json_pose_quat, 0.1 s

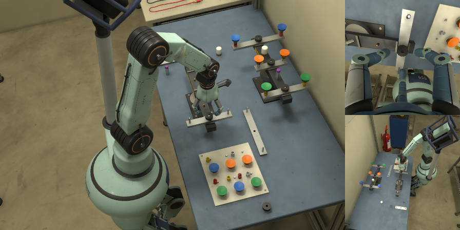R 303 148 164, 0 1 -100, -37 -93 -1, 62, tips 0 -39 147, 33 19 146, -33 20 147. Base. Camera 23 -990 1597, 7 62 -78, 97 -23 -9
{"arm": {"position": [0.303, 0.148, 0.164], "rotation": [0.003, -0.982, 0.189, -0.001], "gripper": 0.062, "thumb": [0.000, -0.039, 0.147], "index": [0.033, 0.019, 0.146], "middle": [-0.033, 0.020, 0.147]}, "base": [0.000, 0.000, 0.000]}

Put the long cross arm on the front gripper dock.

{"arm": {"thumb": [0.000, -0.040, 0.146], "index": [0.034, 0.019, 0.146], "middle": [-0.033, 0.019, 0.147]}, "base": [0.000, 0.002, 0.000]}
